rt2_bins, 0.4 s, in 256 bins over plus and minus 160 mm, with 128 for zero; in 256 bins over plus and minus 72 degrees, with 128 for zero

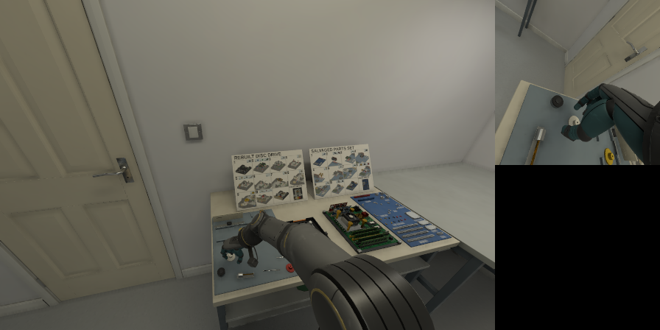R 405 127 62, 0 -1 -100, 50 86 0, 22, tips 13 15 104, 13 63 106, 6 36 63. Base. Camera 29 142 629, 87 -16 -46, -18 -98 0

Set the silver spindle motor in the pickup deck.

0 127 150 123 128 128 129 184 128 128 128 128 128 128 128 128 128 128 128 128
